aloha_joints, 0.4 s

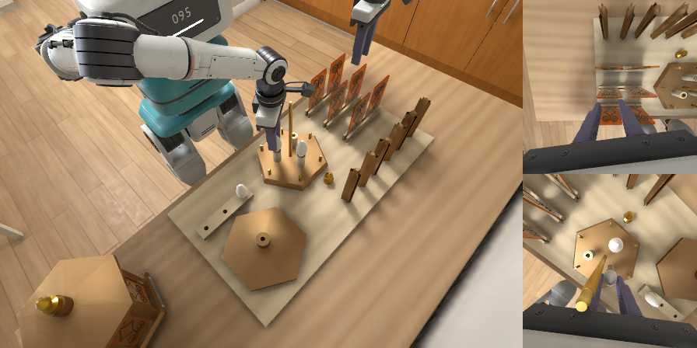R joints 115 -4 -121 95 -63 58 51, 373 55 124, -1 0 -100, 56 -83 0, 31. L joints 109 82 -100 114 96 -98 -138, 373 405 212, 0 0 -100, 18 -98 0, 40. Torso joints 367. Base. Camera 763 -265 781, -43 29 -85, 66 75 -8
[1.905, 1.427, -1.741, 1.981, 1.681, -1.703, -2.404, 0.31, 2.007, -0.070, -2.108, 1.663, -1.107, 1.016, 0.884, 0.24, 0.367, 0.000, 0.000, 0.000]

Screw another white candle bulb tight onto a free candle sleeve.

[1.905, 1.427, -1.741, 1.981, 1.681, -1.702, -2.405, 0.31, 2.044, -0.099, -2.146, 1.658, -1.051, 0.976, 1.253, 0.20, 0.367, 0.000, 0.000, 0.000]
